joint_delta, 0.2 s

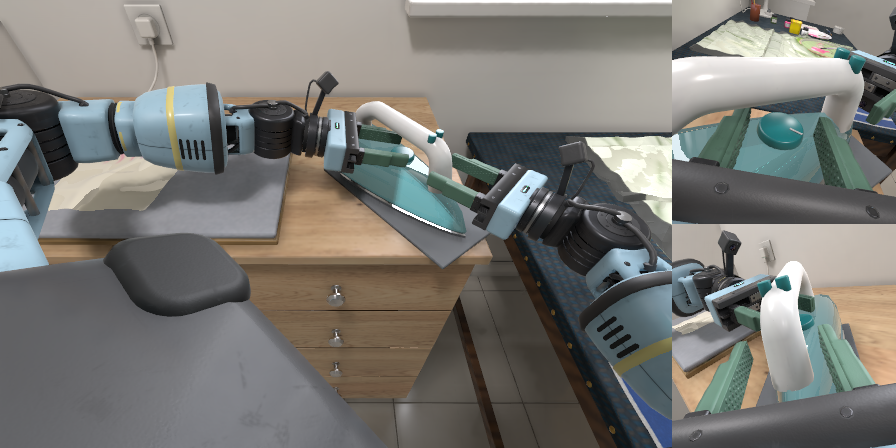R joints 96 -4 -67 51 -36 44 -84, 590 220 102, -5 100 0, 100 5 -5, 58. L joints 91 78 -73 105 -10 16 -92, 591 316 97, 71 -69 -17, -70 -72 -1, 55. Torso joints 353. Camera 189 57 404, 49 49 -72, 71 -71 0

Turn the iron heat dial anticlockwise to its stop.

R502487501487499499498500 L508489493496488493511500
